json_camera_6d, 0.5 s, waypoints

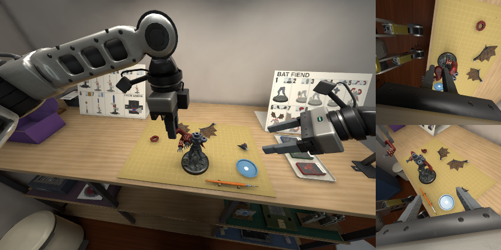R 233 37 351, -59 29 75, 55 -54 64, 85. L -39 16 337, 5 79 61, 15 -61 78, 20. Base. Head 0 40. Camera 453, 0 -76 -64
{"right": {"position": [0.233, 0.037, 0.351], "rotation": [-0.592, -0.790, -0.162, 0.548, -0.541, 0.638], "gripper": 0.085}, "left": {"position": [-0.039, 0.016, 0.337], "rotation": [-0.987, -0.058, 0.151, 0.155, -0.612, 0.776], "gripper": 0.020}, "base": [0.000, 0.000, 0.000], "head": [0.001, 0.701]}

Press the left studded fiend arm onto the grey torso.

{"right": {"position": [0.233, 0.037, 0.351], "rotation": [-0.591, -0.790, -0.163, 0.548, -0.541, 0.638], "gripper": 0.085}, "left": {"position": [0.053, 0.009, 0.379], "rotation": [-0.884, -0.463, 0.063, 0.372, -0.614, 0.696], "gripper": 0.000}, "base": [0.000, 0.000, 0.000], "head": [0.001, 0.701]}
